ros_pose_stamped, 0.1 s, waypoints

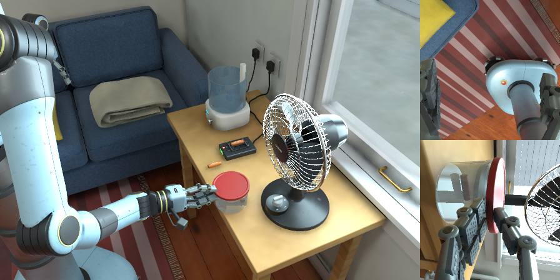R 271 -510 76, 69 -69 -20, 14 -14 98, 10. L 500 241 183, 0 0 -100, 0 -100 0, 104. Camera -394 -803 895, 70 31 -65, 38 -93 -4
right_pose: {position: {x: 0.2705, y: -0.5102, z: 0.0759}, orientation: {x: 0.714, y: 0.299, z: 0.241, w: 0.585}}
right_gripper: {position: 0.0096}
left_pose: {position: {x: 0.5005, y: 0.2410, z: 0.1825}, orientation: {x: -1.000, y: 0.000, z: 0.000, w: 0.000}}
left_gripper: {position: 0.1040}

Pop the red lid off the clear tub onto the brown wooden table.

right_pose: {position: {x: 0.2700, y: -0.5109, z: 0.1042}, orientation: {x: 0.715, y: 0.306, z: 0.241, w: 0.580}}
right_gripper: {position: 0.0001}
left_pose: {position: {x: 0.5004, y: 0.2408, z: 0.1827}, orientation: {x: -1.000, y: 0.000, z: 0.000, w: 0.000}}
